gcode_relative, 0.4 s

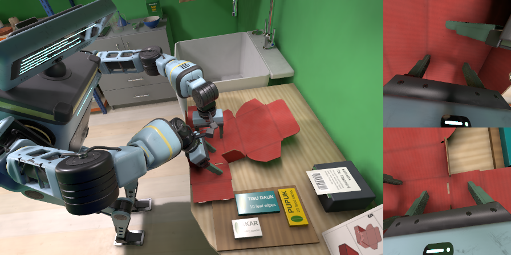R 610 -157 822, 57 1 -82, 11 -99 7, 95. L 602 -28 815, 0 -1 -100, -100 4 0, 79. Base. Camera 597 -631 1460, -7 72 -69, 99 -3 -14

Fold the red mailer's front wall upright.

T1 G91 G1 X0.0 Y0.0 Z0.0 A0.0 B0.0 C0.0 S95.4
T2 G91 G1 X-0.8 Y7.9 Z24.5 A-1.5 B0.1 C2.0 S59.6
